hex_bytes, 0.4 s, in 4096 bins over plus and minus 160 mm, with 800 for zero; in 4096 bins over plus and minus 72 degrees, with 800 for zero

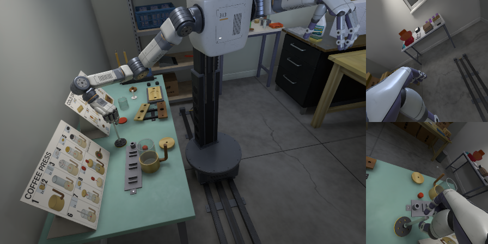R -392 622 808, -1 100 0, 94 1 -35, 8, tips 15 30 125, 15 63 125, 7 43 74, -10 40 66, -21 39 59. L 399 232 637, 0 100 0, -43 0 90, 96, tips 15 12 123, 21 -106 124, 4 -106 125, -13 -107 122, -28 -104 102. Base. Camera 776, -5 63 78, 100 8 0

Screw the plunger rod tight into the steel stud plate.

8058058097F780B6ACEB9800800800800800800800800800800800800800800800800800800800800800000800800800800800800800800800800800800800800800800800800
